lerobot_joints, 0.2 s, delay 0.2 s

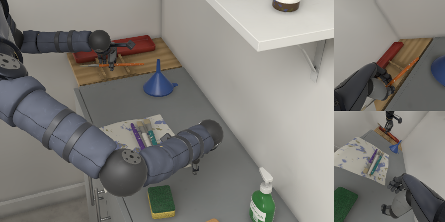R joints 61 50 -81 83 106 -48 -57, 540 -209 93, 1 2 -100, 26 96 2, 46, tips 15 17 124, 21 78 125, 4 77 125, -12 78 122, -28 80 109. L joints 9 39 -24 108 -6 -100 89, 468 402 75, 5 13 -99, -39 -91 -14, 5, tips 15 -38 124, 21 -59 125, 4 -57 125, -13 -54 121, -27 -55 109. Torso joints 843. Base. Camera 92 -1164 1067, 29 75 -60, 94 -35 1
{"right_j1.pos": 61.0, "right_j2.pos": 50.3, "right_j3.pos": -81.3, "right_j4.pos": 83.2, "right_j5.pos": 105.5, "right_j6.pos": -48.4, "right_j7.pos": -57.3, "right_grip.pos": 48, "right_thumb_x.pos": 15.1, "right_thumb_y.pos": 16.5, "right_thumb_z.pos": 124.4, "right_index_x.pos": 20.9, "right_index_y.pos": 77.5, "right_index_z.pos": 125.4, "right_middle_x.pos": 4.0, "right_middle_y.pos": 76.9, "right_middle_z.pos": 124.9, "right_ring_x.pos": -12.4, "right_ring_y.pos": 77.6, "right_ring_z.pos": 121.7, "right_little_x.pos": -27.6, "right_little_y.pos": 80.0, "right_little_z.pos": 109.5, "left_j1.pos": 8.8, "left_j2.pos": 39.3, "left_j3.pos": -23.6, "left_j4.pos": 107.7, "left_j5.pos": -5.9, "left_j6.pos": -99.8, "left_j7.pos": 89.1, "left_grip.pos": 6, "left_thumb_x.pos": 15.3, "left_thumb_y.pos": -37.5, "left_thumb_z.pos": 123.9, "left_index_x.pos": 20.6, "left_index_y.pos": -59.1, "left_index_z.pos": 125.5, "left_middle_x.pos": 4.1, "left_middle_y.pos": -56.9, "left_middle_z.pos": 125.3, "left_ring_x.pos": -13.0, "left_ring_y.pos": -53.8, "left_ring_z.pos": 121.2, "left_little_x.pos": -27.3, "left_little_y.pos": -55.5, "left_little_z.pos": 109.2, "t1.pos": 843.1, "forward.pos": 0.0, "left.pos": 0.0, "turn_left.pos": 0.0}

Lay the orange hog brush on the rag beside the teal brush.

{"right_j1.pos": 61.0, "right_j2.pos": 50.3, "right_j3.pos": -81.3, "right_j4.pos": 83.2, "right_j5.pos": 105.5, "right_j6.pos": -48.4, "right_j7.pos": -57.3, "right_grip.pos": 48, "right_thumb_x.pos": 15.2, "right_thumb_y.pos": 16.4, "right_thumb_z.pos": 124.4, "right_index_x.pos": 20.9, "right_index_y.pos": 77.2, "right_index_z.pos": 125.6, "right_middle_x.pos": 4.1, "right_middle_y.pos": 77.3, "right_middle_z.pos": 125.4, "right_ring_x.pos": -12.4, "right_ring_y.pos": 78.3, "right_ring_z.pos": 121.7, "right_little_x.pos": -27.5, "right_little_y.pos": 79.9, "right_little_z.pos": 109.5, "left_j1.pos": 11.7, "left_j2.pos": 32.6, "left_j3.pos": -35.1, "left_j4.pos": 114.1, "left_j5.pos": -8.9, "left_j6.pos": -101.5, "left_j7.pos": 83.3, "left_grip.pos": 2, "left_thumb_x.pos": 15.3, "left_thumb_y.pos": -39.6, "left_thumb_z.pos": 123.9, "left_index_x.pos": 20.6, "left_index_y.pos": -58.1, "left_index_z.pos": 125.4, "left_middle_x.pos": 4.1, "left_middle_y.pos": -54.6, "left_middle_z.pos": 125.5, "left_ring_x.pos": -13.0, "left_ring_y.pos": -52.0, "left_ring_z.pos": 121.2, "left_little_x.pos": -27.2, "left_little_y.pos": -54.9, "left_little_z.pos": 109.2, "t1.pos": 842.9, "forward.pos": 0.0, "left.pos": 0.0, "turn_left.pos": 0.0}
